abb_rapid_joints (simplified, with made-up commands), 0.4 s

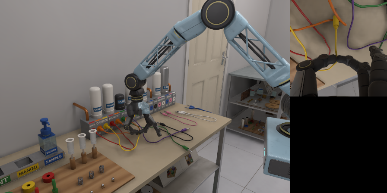R joints -16 41 -11 97 12 48 139, 733 101 866, -8 1 -100, -77 -64 5, 0, tips 0 -17 158, 30 100 175, 0 3 160, -30 95 176. Torso joints 455. Base. Camera 244 987 1415, 43 -84 -33, -89 -46 0
MoveAbsJ [-16.0,40.8,-11.3,96.5,11.7,48.5,139.3], v10, fine, tool0;
g_MoveTo 0.0;
Set_thumb [0.0,-16.6,158.3];
Set_index [30.3,99.8,174.6];
Set_middle [0.0,3.1,160.4];
Set_ring [-30.3,95.0,176.3];
Set_torso [454.8];
Set_base [0.0,0.0,0.0];

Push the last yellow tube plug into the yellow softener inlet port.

MoveAbsJ [-16.6,39.3,-11.3,98.9,12.3,47.7,140.1], v50, fine, tool0;
Set_thumb [0.0,7.4,141.2];
Set_index [30.3,98.9,175.0];
Set_middle [0.0,-30.9,129.5];
Set_ring [-30.3,94.3,176.7];
